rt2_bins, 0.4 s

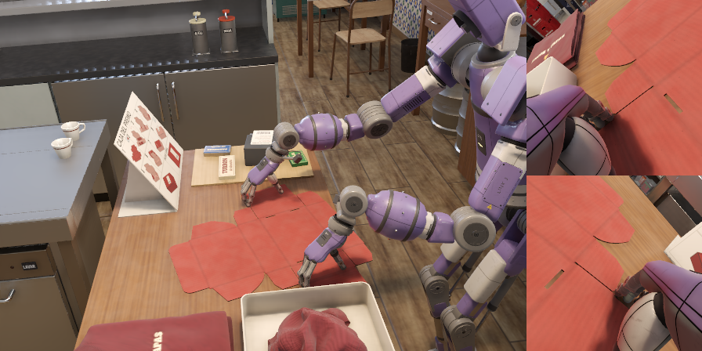R 647 -183 839, -7 -12 -99, 96 28 -10, 96, tips 15 -12 123, 21 106 124, 4 106 125, -13 107 122. L 531 211 839, -11 5 -99, -95 -29 9, 96, tips 15 12 123, 21 -106 124, 4 -106 125, -13 -107 122. Base. Camera 733 1216 1764, -5 -86 -52, -99 10 -6

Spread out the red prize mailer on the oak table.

0 99 125 128 128 129 109 0 128 128 128 127 127 128 128 128 128 128 128 128 129 131 128 129 128 114 0 128 128 128 128 128 128 128 128 128 128 128 128 128 128 128
